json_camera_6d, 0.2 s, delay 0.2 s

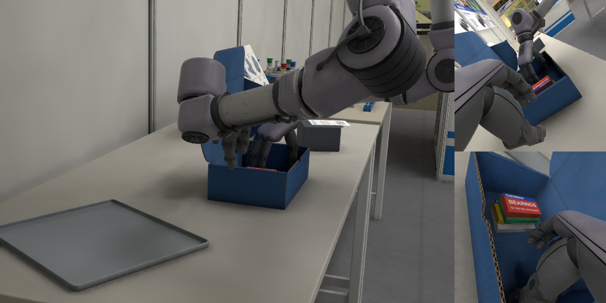R 116 42 1456, -3 97 24, -87 10 -49, 76, tips 15 1 125, 25 92 126, 5 92 126, -15 93 122, -38 92 108. L 16 6 1173, 6 85 52, -29 51 -81, 38, tips 15 -21 124, 23 -73 125, 5 -74 125, -13 -73 122, -34 -73 109. Base. Camera 1242, 3 -97 -24
{"right": {"position": [0.116, 0.042, 1.456], "rotation": [0.494, 0.220, -0.841, -0.869, 0.095, -0.485], "gripper": 0.076, "thumb": [0.015, 0.001, 0.125], "index": [0.025, 0.092, 0.126], "middle": [0.005, 0.092, 0.126], "ring": [-0.015, 0.093, 0.122], "little": [-0.038, 0.092, 0.108]}, "left": {"position": [0.016, 0.006, 1.173], "rotation": [0.954, 0.100, -0.283, -0.293, 0.509, -0.809], "gripper": 0.038, "thumb": [0.015, -0.021, 0.124], "index": [0.023, -0.073, 0.125], "middle": [0.005, -0.074, 0.125], "ring": [-0.013, -0.073, 0.122], "little": [-0.034, -0.073, 0.109]}, "base": [0.000, 0.000, 0.000]}

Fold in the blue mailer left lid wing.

{"right": {"position": [0.114, 0.073, 1.464], "rotation": [0.492, 0.227, -0.840, -0.870, 0.093, -0.484], "gripper": 0.076, "thumb": [0.015, 0.001, 0.125], "index": [0.025, 0.092, 0.126], "middle": [0.005, 0.092, 0.126], "ring": [-0.015, 0.093, 0.122], "little": [-0.037, 0.091, 0.109]}, "left": {"position": [-0.056, 0.000, 1.194], "rotation": [0.977, 0.024, -0.213, -0.167, 0.711, -0.683], "gripper": 0.031, "thumb": [0.015, -0.024, 0.125], "index": [0.023, -0.070, 0.125], "middle": [0.005, -0.069, 0.125], "ring": [-0.013, -0.069, 0.122], "little": [-0.033, -0.070, 0.109]}, "base": [0.000, 0.000, 0.000]}
